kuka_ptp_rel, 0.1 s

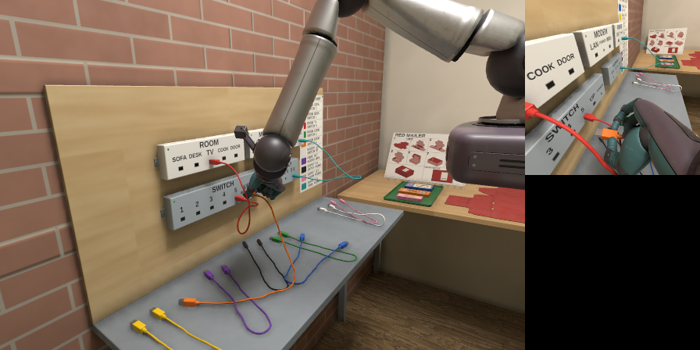R joints -18 63 18 95 84 -63 25, 600 129 1028, 66 4 -75, 7 -100 0, 3, tips 16 34 107, 19 59 110, 6 45 63, -10 43 56, -22 42 51. Torso joints 908. Base. Camera 79 723 1278, 61 -76 -24, -79 -62 -4

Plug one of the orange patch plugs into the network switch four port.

PTP_REL {A1 0.08, A2 1.88, A3 -0.28, A4 -2.73, A5 -0.10, A6 0.46, A7 -1.01}
GRIP(0.0)
